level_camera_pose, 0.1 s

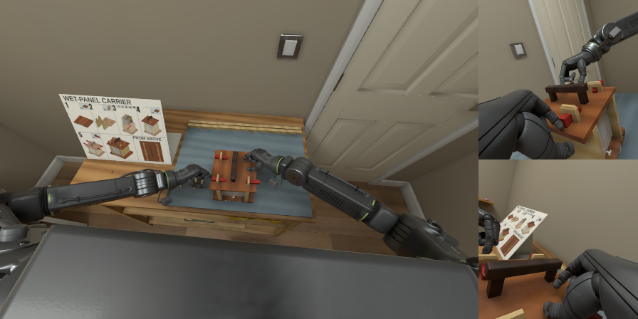R 29 579 313, -57 82 5, -47 -37 80, 11, tips 12 23 104, 13 57 106, 5 36 62, -9 34 55, -18 33 50. L -117 590 248, 57 82 -5, -59 37 -72, 11, tips 13 -22 105, 13 -55 106, 5 -37 62, -8 -34 55, -18 -33 50. Base. Head 5 60. Camera 742, 0 87 50, 100 0 0
R507645328443582505453463580011t500500500i500500500m500500500r500500500l500500500 L471647312557582495441537428011t500500500i500500500m500500500r500500500l500500500 B500500500 E500500

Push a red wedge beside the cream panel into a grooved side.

R507647328443582505453463580024t495488501l499500500 L471648312557582495441537428015i500494501l501500499
